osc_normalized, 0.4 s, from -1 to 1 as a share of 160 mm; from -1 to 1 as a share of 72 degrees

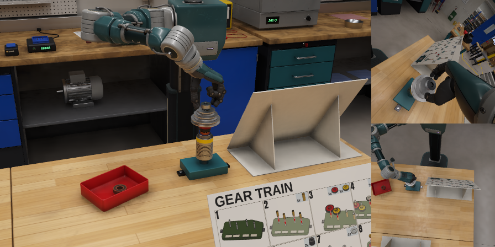R 540 -79 1091, 1 0 -100, -27 96 0, 46, tips 15 16 125, 23 77 126, 7 77 126, -10 40 66, -22 39 59. Base. Camera 1736 -421 1583, -89 21 -41, 22 97 1

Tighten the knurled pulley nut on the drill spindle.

[-0.003, 0.004, -0.007, -0.003, 0.006, 0.666, 0.06, 0.000, 0.000, 0.000, 0.000, 0.000, 0.000, 0.000, 0.000, 0.000, 0.000, 0.000, 0.000, 0.000, 0.000, 0.000, 0.000, 0.000, 0.000]
